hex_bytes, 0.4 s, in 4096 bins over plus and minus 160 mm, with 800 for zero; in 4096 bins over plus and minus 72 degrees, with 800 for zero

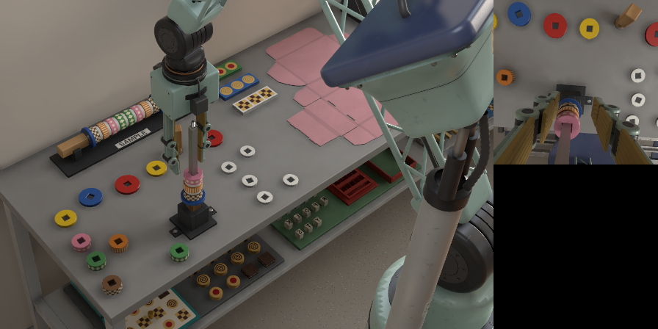R -76 1284 1290, 1 100 0, 79 0 61, 54. Base. Camera 1463, 3 71 70, 100 -4 0

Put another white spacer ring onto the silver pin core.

9F1B44A138058037FFB74800800800
